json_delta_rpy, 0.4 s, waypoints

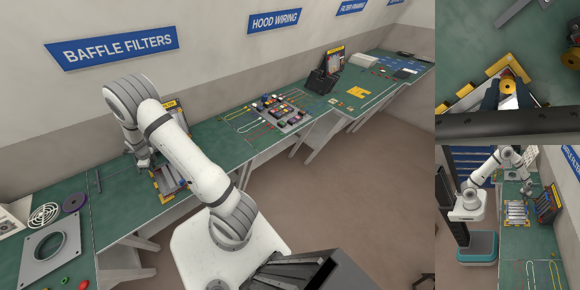R 551 173 50, 0 -1 -100, 84 -54 0, 24. Base. Camera -13 107 769, 53 -36 -77, -56 -83 0

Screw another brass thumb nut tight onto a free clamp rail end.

{"arm": {"position": {"x": 0.2, "y": -0.1, "z": -0.3}, "rotation": {"roll": 0.1, "pitch": 0.1, "yaw": 16.4}, "grip": 0.14}}
